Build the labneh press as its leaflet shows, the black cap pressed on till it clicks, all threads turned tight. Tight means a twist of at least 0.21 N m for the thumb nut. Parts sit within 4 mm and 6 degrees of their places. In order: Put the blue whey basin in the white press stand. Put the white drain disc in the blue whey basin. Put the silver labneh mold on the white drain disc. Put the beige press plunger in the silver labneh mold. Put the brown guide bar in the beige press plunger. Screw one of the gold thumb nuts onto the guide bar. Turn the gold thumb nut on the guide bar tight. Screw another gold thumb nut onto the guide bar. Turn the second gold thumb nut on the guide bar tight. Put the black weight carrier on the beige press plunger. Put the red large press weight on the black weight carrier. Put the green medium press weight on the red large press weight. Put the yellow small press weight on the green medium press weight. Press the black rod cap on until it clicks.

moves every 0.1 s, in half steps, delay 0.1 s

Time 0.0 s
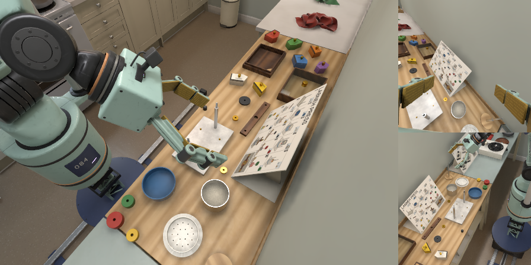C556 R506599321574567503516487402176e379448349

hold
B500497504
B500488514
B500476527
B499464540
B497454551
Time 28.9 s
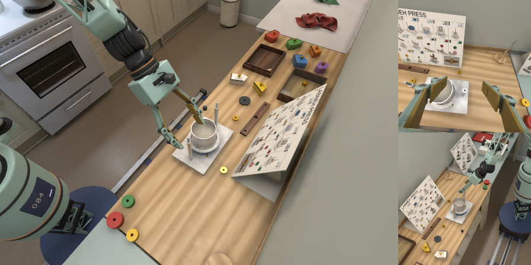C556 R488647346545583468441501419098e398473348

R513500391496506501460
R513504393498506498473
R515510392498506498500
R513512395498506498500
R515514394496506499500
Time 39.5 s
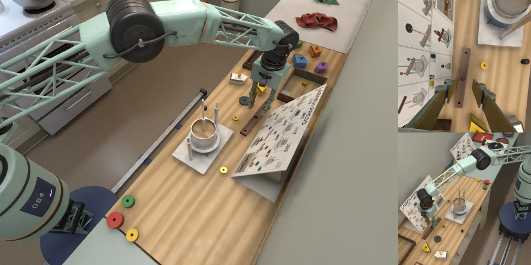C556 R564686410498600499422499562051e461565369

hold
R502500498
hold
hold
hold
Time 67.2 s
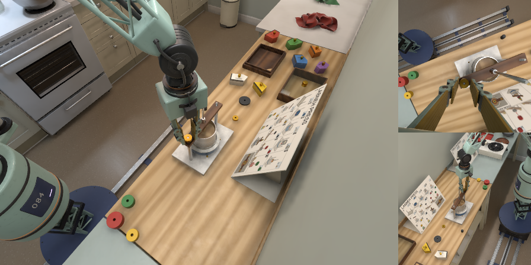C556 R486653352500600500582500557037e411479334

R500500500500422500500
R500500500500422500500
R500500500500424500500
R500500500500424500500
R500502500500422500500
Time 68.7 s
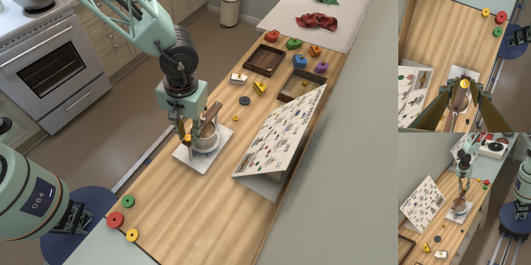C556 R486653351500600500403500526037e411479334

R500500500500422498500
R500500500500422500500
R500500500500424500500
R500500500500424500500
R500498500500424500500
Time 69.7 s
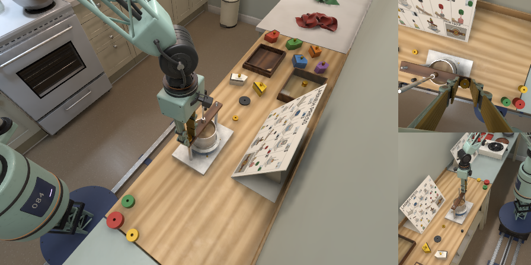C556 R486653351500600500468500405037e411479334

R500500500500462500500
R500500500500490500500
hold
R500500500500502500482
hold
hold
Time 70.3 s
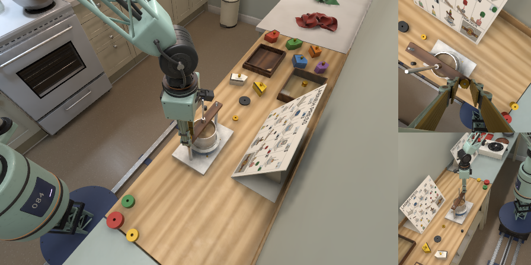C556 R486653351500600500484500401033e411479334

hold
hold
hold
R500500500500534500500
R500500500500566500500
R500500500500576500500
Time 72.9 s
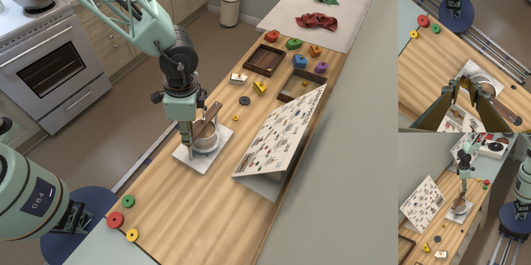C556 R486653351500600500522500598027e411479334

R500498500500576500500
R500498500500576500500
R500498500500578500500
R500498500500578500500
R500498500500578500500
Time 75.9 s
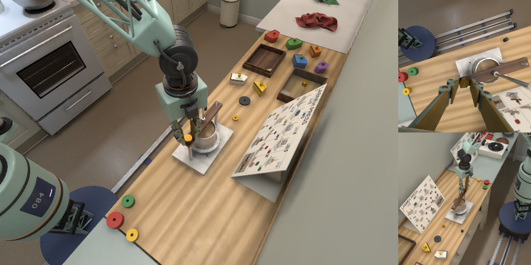C556 R486653351500600500577500563037e411479334

R500500500500424500500
R500500500500422500500
R500500500500422500500
R500500500500422500500
R500500500500422500500
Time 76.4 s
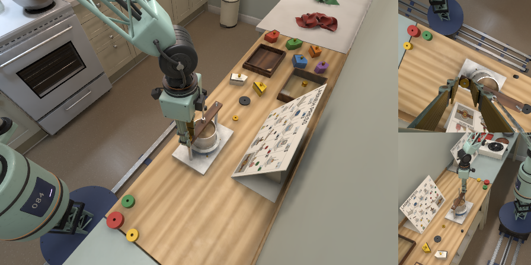C556 R486653351500600500513500599037e411479334

R500500500500424500500
R500500500500424500500
R500500500500424500500
R500500500500422500500
R500500500500422500500
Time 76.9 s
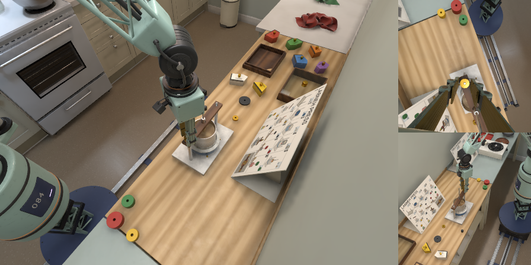C556 R486653351500600500442500581037e411479334

R500500500500422500500
R500500500500422500500
R500500500500424500500
R500500500500424500500
R500500500500422500500
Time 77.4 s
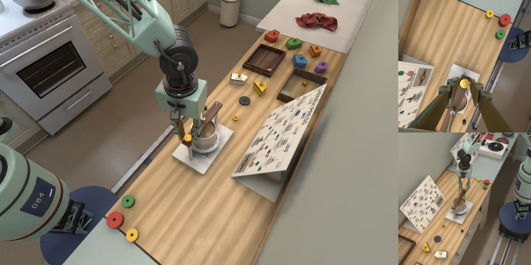C556 R486653351500600500402500520037e411479334

R500500500500422500500
R500500500500424500500
R500500500500424500500
R500500500500422500500
R500500500500422500500
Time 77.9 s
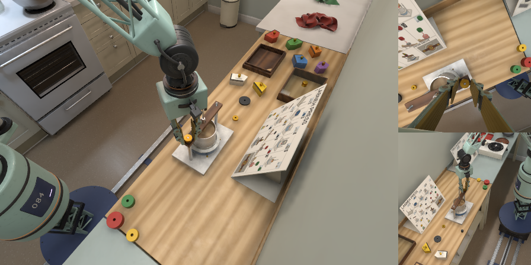C556 R486653351500600500415500447037e411479334

R500500500500422500500
R500500500500422500500
R500500500500424500500
R500500500500434500500
R500500500500462500500
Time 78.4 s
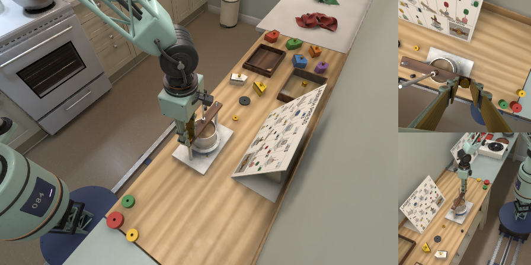C556 R486653351500600500474500404037e411479334

hold
hold
R500500500500502500482
hold
hold
hold
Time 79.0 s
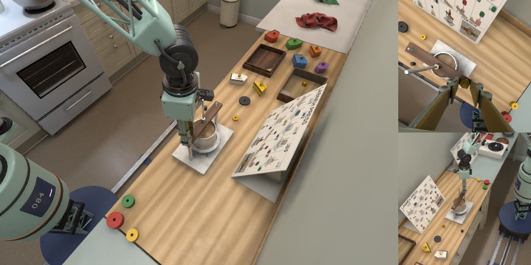C556 R486653351500600500484500401033e411479334

hold
hold
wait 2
R500500500502534500500
R500500500502566500500
R500500500500576500500
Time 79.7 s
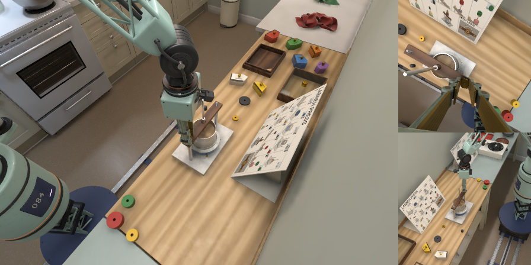C556 R486653351500600500466500406027e411479334

R500500500500578500500
R500500500500578500500
R500500500500578500490
R500500500500578498500
R500500502500576500500
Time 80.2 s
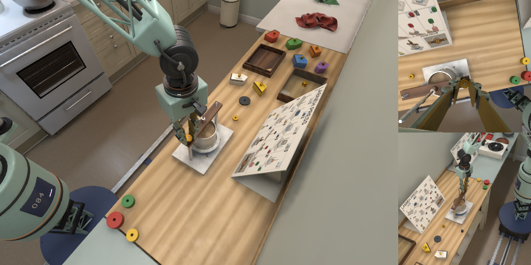C556 R486653351500600500411500455027e411479334

R500500502500576500500
R500500502500578500500
R502500500500578500500
R502498500500578500500
R502498502500578500500
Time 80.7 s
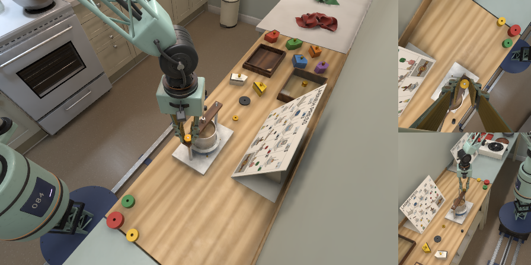C556 R486653351500600500404500528027e411479334

R502498502500576500500
R502498502500576500500
R502498502500578498500
R502498500500578498500
R502498500500578498500
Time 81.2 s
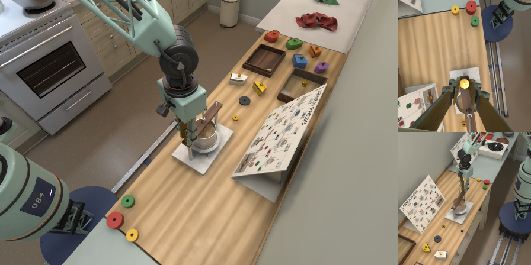C556 R486653351500600500449500586027e411479334

R502498500500578500500
R502498502500578500500
R502498500500576498500
R502498500500576498500
R502498500500578500500
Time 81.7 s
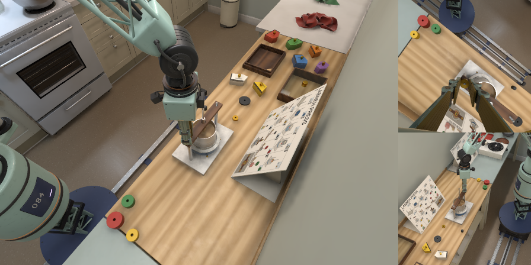C556 R486653351500600500521500598027e411479334

R502498500500578500500
R502498500500578500500
R502498500500576500500
R502498500500576500500
R502498500500578500500
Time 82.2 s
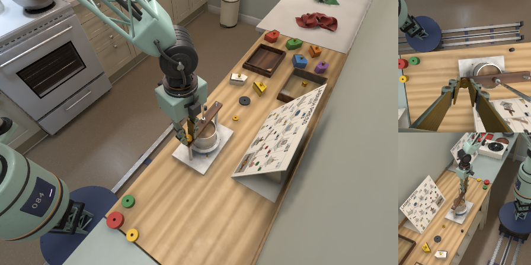C556 R486653352500600500582500557027e411479334

R502498500500578500500
R502498500500576500500
R502498500500576500500
R502498500500578500500
R502498500500578500500
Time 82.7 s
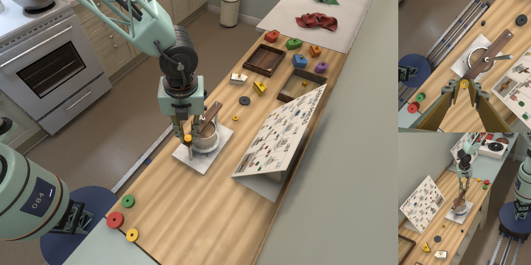C556 R486653352500600500599500485027e411479334

R502498500500578500500
R500498500500578500500
R500498500498576500510
R500498500498556500500
R500498500500524500500
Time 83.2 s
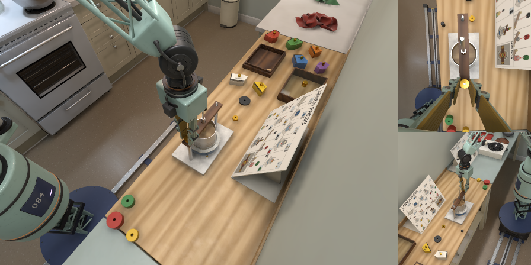C556 R486653352500600500563500423027e411479334

hold
hold
R500500500500478500500
R500500500500446500500
R500500500500428500500
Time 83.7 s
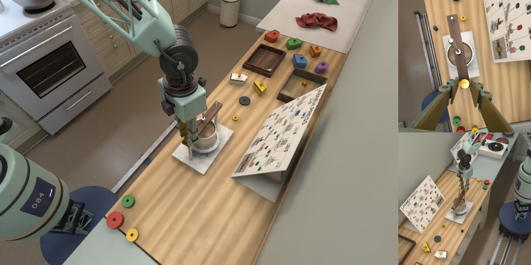C556 R486653351500600500568500427037e411479334

R500500500500422500500
R500500500500422500500
R500500500500422500500
R500500500500422500500
R500500500500422500500
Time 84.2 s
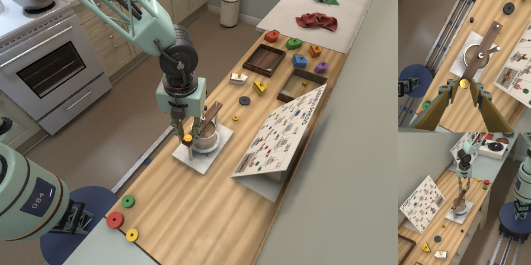C556 R486653352500600500600500494037e411479334

R500500500500422500500
R500500500500424500500
R500500498500424500500
R500500498500422500500
R500500500500422500500
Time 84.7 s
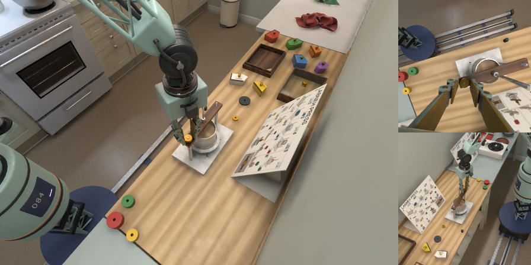C556 R486653351500600500577500564037e411479334

R500500502500424500500
R500500500500424500500
R500500500500422500500
R500500500500422500500
R500500500500424500500
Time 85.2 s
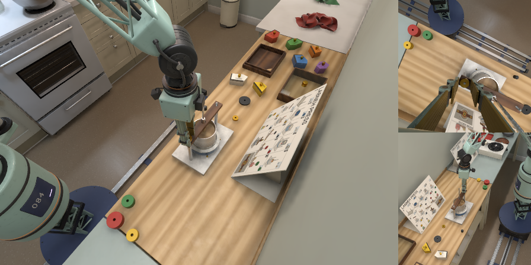C556 R486653351500600500512500599037e411479334

R500500500500424500500
R500500500500422500500
R500500500500422500500
R500500500500424500500
R500500500500424500500
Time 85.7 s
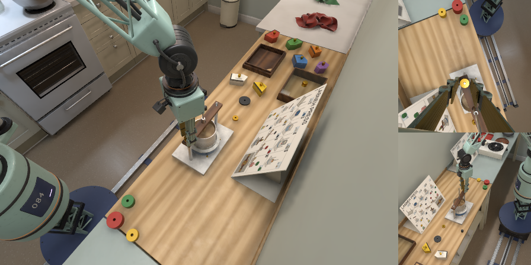C556 R486653351500600500441500581037e411479334

R500500500500422500500
R500500500500422500500
R500500500500422500500
R500500500500422500500
R500500500500424500500
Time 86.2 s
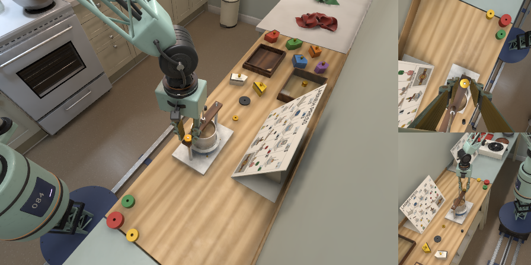C556 R486653351500600500402500518037e411479334

R500500500500424500500
R500500500500422500500
R500500500500422498500
R500500500500424498500
R500500500500424500500
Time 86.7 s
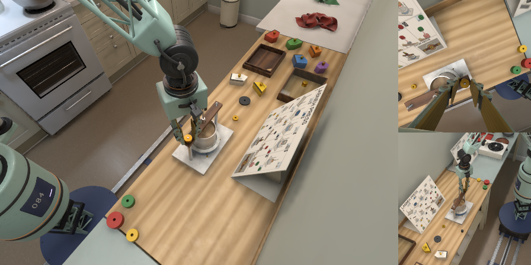C556 R486653351500600500416500446037e411479334

R500500500500424500500
R500500500500422500500
R500500500500422500500
R502502500500432500500
R500500500500464500500
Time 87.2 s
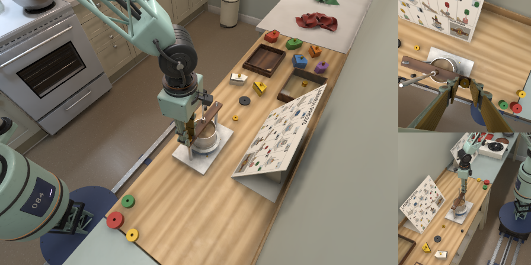C556 R486653352500600500475500403037e411479334

R500498500500490500500
hold
R500500500500502500482
hold
hold
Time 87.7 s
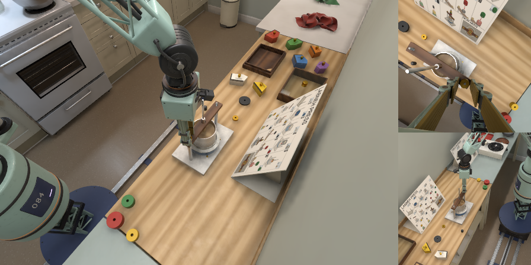C556 R486653352500600500485500401037e411479334

hold
R500500500
hold
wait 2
R500500500500534500500
R500500500500568500500
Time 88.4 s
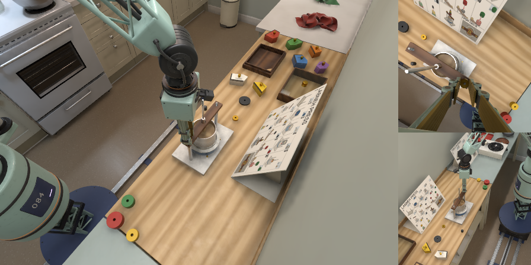C556 R486653351500600500481500402027e411479334

R500500500500578500500
R500500500500580500500
R500500500500580500500
R500500500500580500500
R500500502500580500500
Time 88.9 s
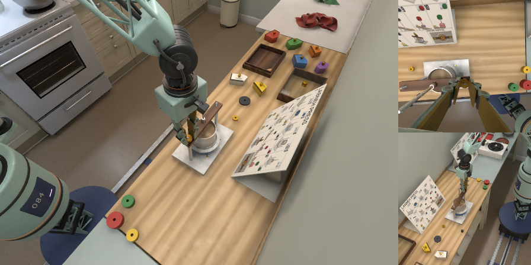C556 R486653351500600500418500443027e411479334

R500500502500578500500
R500500502500578500500
R502500500500580500500
R502500502500580500500
R502500502500580500500
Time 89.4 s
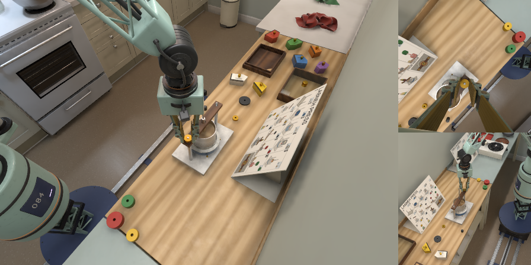C556 R486653351500600500401500516027e411479334

R502500502500580500500
R502500502500578500500
R502500502500578500500
R502500502500580498500
R502500500500580498500
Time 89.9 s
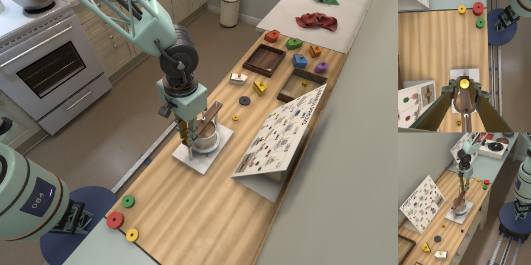C556 R486653351499600500441500580027e411479334

R502500500500580498500
R502500500500578500500
R502500502500580500500
R502500500500580500500
R502500500500578498500
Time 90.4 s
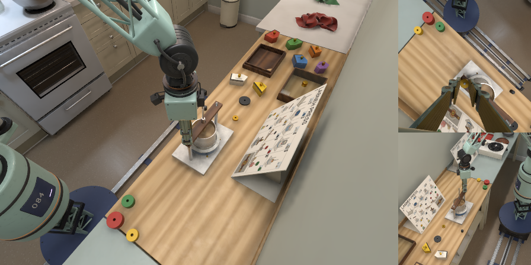C556 R486653351499600500514500599027e411479334

R502500500500580498500
R502500500500580500500
R502500500500580500500
R502500500500580500500
R502500500500580498500
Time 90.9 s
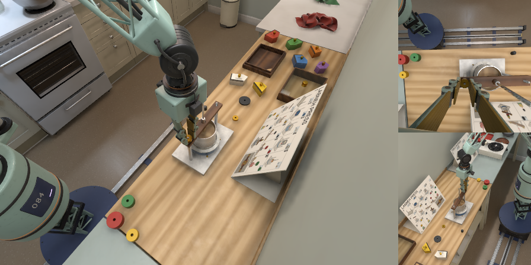C556 R486653352500600500579501561027e411479334

R502500500500562498500
R500498500500532500500
hold
hold
hold
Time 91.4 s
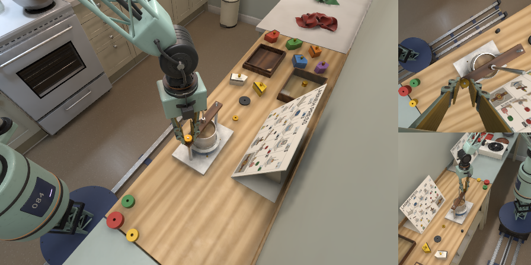C556 R486653351500600500595500530028e411479334

hold
hold
R500498502
hold
hold
R500498500502500500517
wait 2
R500498502
hold
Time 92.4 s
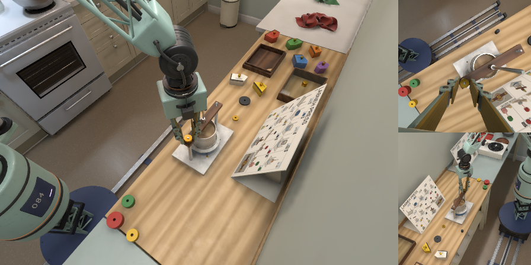C556 R486653352500600501595500530046e411479334

hold
R500488500
R500466500
R504450499
R516450499
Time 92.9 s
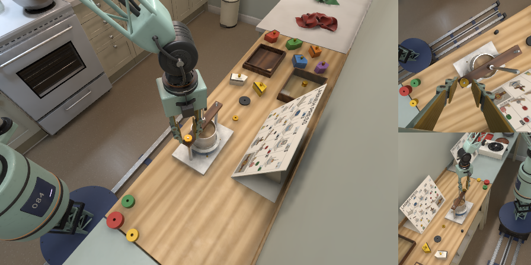C556 R486648352500600500595500530046e407476333

R538468508498488500500
R561492529498462500500
R579510548500442502500
R582520558500432500500
R581528562500426498500
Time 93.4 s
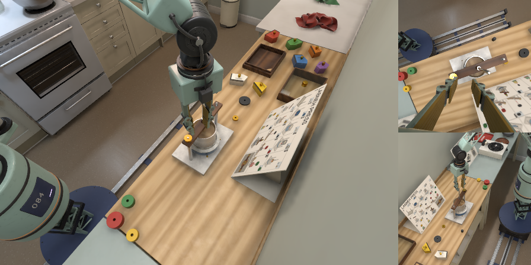C556 R501643359499600500581501558046e416483338

R577532565502426498500
R575538565502426498500
R572540569501426496500
R568544572503426495500
R564550571503426495500
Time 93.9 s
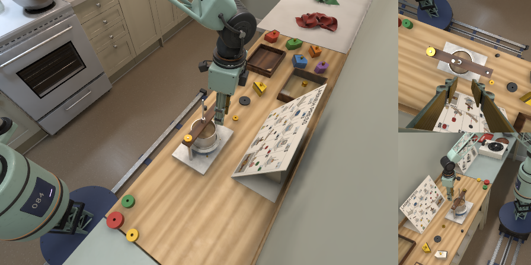C556 R521652377498600499523502597046e432502349

R558556572503426495500
R551560575503426495500
R544564574503426495500
R536570573503426495500
R527578569503434495500
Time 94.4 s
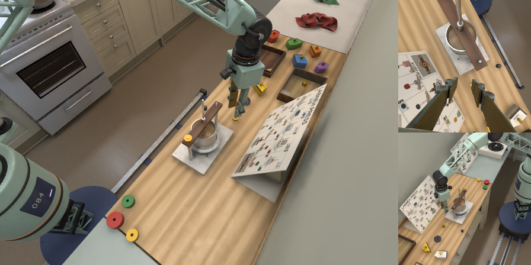C556 R535667396498600499454500589046e444523362

R520582562503448495500
R514576546503468495500
R506560527503486495500
R502538512
R501516506
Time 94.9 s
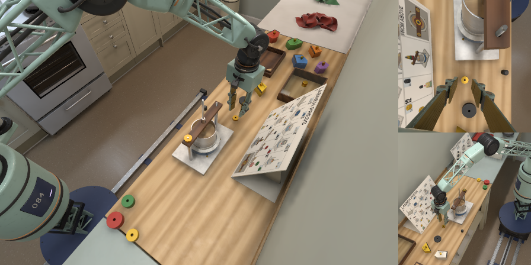C556 R539686408498600499427500568046e449537370

hold
hold
hold
hold
hold
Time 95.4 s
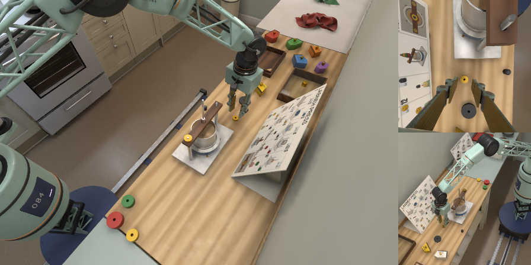C556 R539687409500600500427500568046e449537370

R500502500
hold
hold
hold
R500516500
R500532498
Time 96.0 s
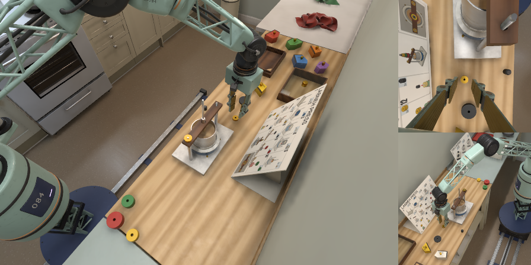C556 R539688409500600500427500568046e450538370

R500542498
R500538500
R500532502
R500526500
R500512500
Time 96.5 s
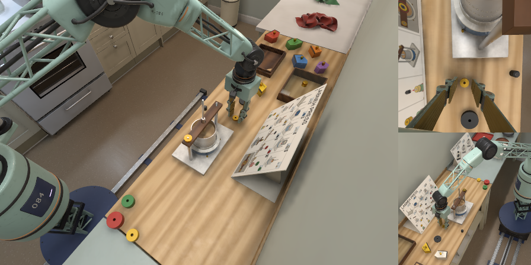C556 R539698409499600500427500568046e452544371

hold
hold
R500500500500500500473
hold
hold
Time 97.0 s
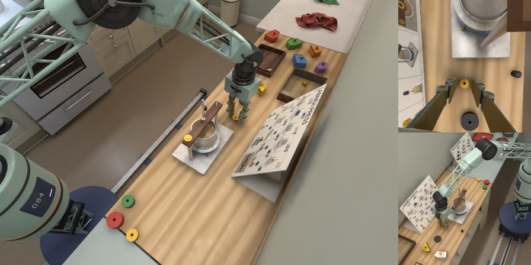C556 R539698409500600500427500568043e452544371

hold
hold
hold
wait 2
R500478500
R500456500500498500500
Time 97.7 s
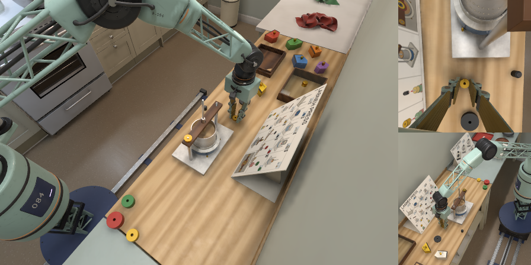C556 R539698409500600500427500568028e452543371

R504430499500478500500
R510420500500458500500
R510410498498444502500
R505408495498436502500
R492410489498434500500
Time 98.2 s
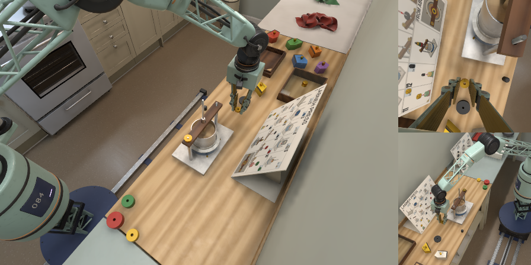C556 R541677408500600500408500539028e447531368

R479412481500436500500
R464420475500436502500
R451428471499434504500
R440438467498434502500
R433446464496436503500
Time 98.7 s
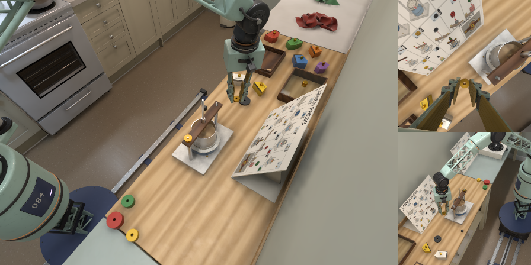C556 R532655402502600501403502476028e434509361

R429456463497444505500
R431466464497456505500
R445484472499474504500
R463498482
R484506490
